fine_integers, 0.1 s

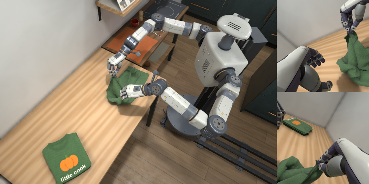R 725 12 979, 21 34 -92, 85 41 34, 0, tips 14 41 124, 20 47 125, 4 50 126, -13 47 121, -28 49 109. L 648 188 993, 19 -15 -97, -94 27 -22, 53, tips 15 -13 124, 21 -81 125, 4 -80 125, -12 -81 121, -28 -83 109. Base. Camera 754 777 1917, -14 -54 -83, -99 16 7
72456,1200,97938,15819,26308,6327,0,1436,4069,12375,2040,4732,12463,351,5001,12638,-1299,4731,12123,-2755,4899,10933,64797,18766,99260,-18248,24556,-3648,5261,1496,-1282,12398,2094,-8074,12526,403,-8014,12530,-1206,-8116,12145,-2792,-8312,10927,0,0,0

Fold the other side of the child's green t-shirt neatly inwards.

72467,1178,97936,15821,26310,6318,0,1874,6830,10990,1926,3181,11718,474,4001,12104,-1296,4714,12115,-2769,4923,10930,66473,21057,98862,-16644,26163,-3879,5302,1538,-1298,12401,2089,-8082,12522,447,-8025,12562,-1203,-8122,12141,-2834,-8274,10914,1,-1,4
